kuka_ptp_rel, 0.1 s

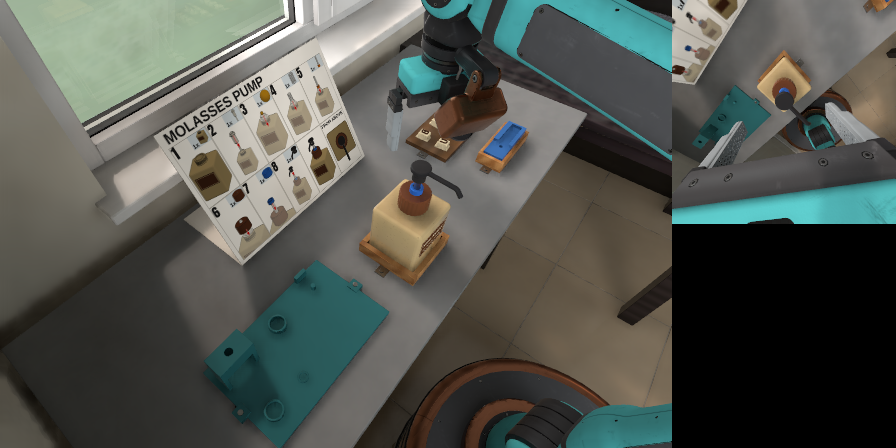R joints 2 -13 99 0 95 -162, 510 -17 312, 0 0 -100, -35 -94 0, 110. Camera 217 403 725, 47 -38 -79, -63 -78 0

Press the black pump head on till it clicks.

END
